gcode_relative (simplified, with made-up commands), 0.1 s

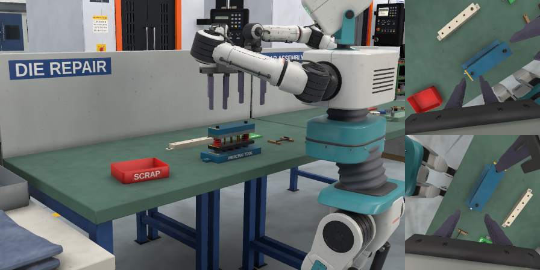R 438 -25 204, 0 -1 -100, 97 25 0, 73. L 465 145 199, 0 0 -100, -57 -82 0, 40. Base. Camera -593 1431 448, 65 -73 -21, -75 -66 1

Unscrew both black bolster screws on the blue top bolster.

T1 G91 G1 X2.2 Y4.6 Z-1.1 A0.0 B0.0 C-2.9 S44.1
T2 G91 G1 X0.3 Y-0.7 Z-0.2 A-0.1 B-0.1 C-0.4 S39.7
